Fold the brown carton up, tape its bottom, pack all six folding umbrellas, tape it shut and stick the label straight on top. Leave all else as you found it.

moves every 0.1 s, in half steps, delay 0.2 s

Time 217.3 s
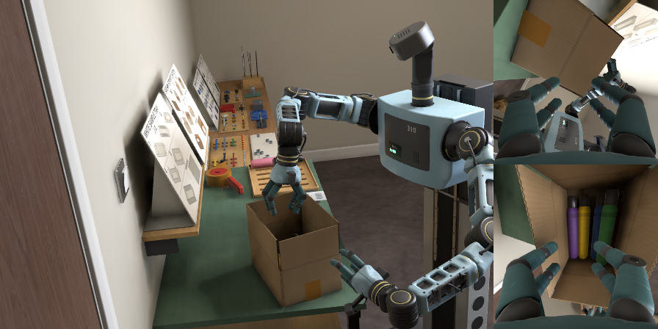C521 R507674624484599494593517532050t519467631i519533632m481533632r481467631e526624701 L542698566456500590455413478044t518530631i519470631m481470631r481530631e630683558

R503496650e495498641
R503502653499502497500
R506508652497506498500
R505510654492512497500
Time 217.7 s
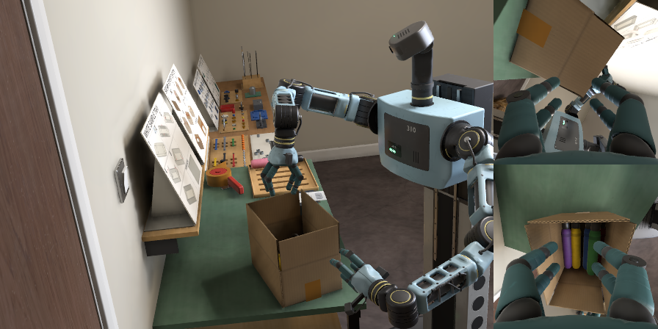C521 R507673644485599493593517532050t519467631i519533632m481533632r481467631e524623724 L542698566456500590455413478044t518530631i519470631m481470631r481530631e630683558

R505514654487518494500
R503514653481524493500
R505516654475532491500
R506518652472540492500
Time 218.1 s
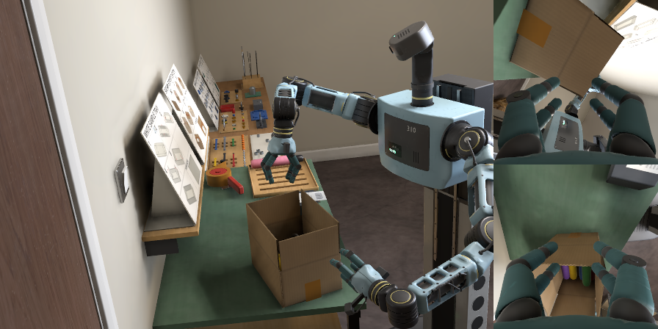C521 R507675669485598487596517522050t519467631i519533632m481533632r481467631e530630751 L542698566456500590455413478044t518530631i519470631m481470631r481530631e630683558

R506520652470546491500
R506520652469552493500
R506520652468556492500
R507522651471560494500e657588570
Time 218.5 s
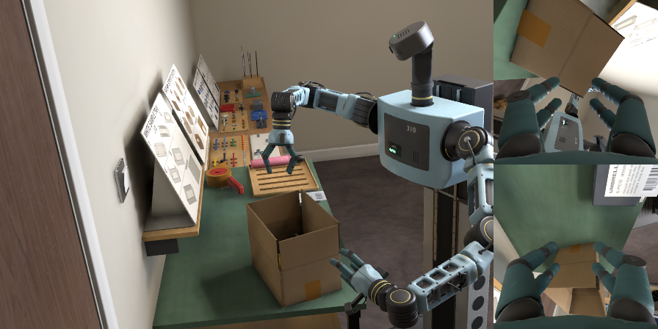C521 R508678693485595473599515496050t519467631i519533632m481533632r481467631e550643775 L542698566456500590455413478044t518530631i519470631m481470631r481530631e630683558

R507524651475562494500
R507524648479562496500
R507526648483560494500
R508524649487560494500e616548499
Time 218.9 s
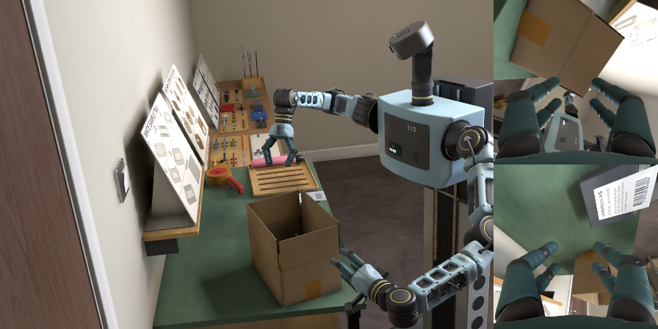C521 R508682720475590464590507457050t519467631i519533632m481533632r481467631e576656785 L542698566456500590455413478044t518530631i519470631m481470631r481530631e630683558

R508526649493558493500e599538493
R508526649497556493500e577526489
R507526648499552490500e562514492
R507528648502550489500e547508492
